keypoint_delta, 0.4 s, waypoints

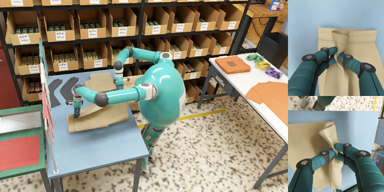R -59 1261 1460, 13 92 -36, 30 -39 -87, 0, tips 0 -9 143, 12 4 145, -12 5 145. L -381 1370 1312, -12 98 -19, -33 14 93, 0, tips 0 11 144, 12 -4 146, -12 -4 146. Base. Camera 2279, 6 65 76, 100 -10 0

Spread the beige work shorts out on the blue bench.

R487525550506492479506488481t500520489i500483490m500485492 L487507530506498480506494480t500476487i500520490m500518490 B500500500
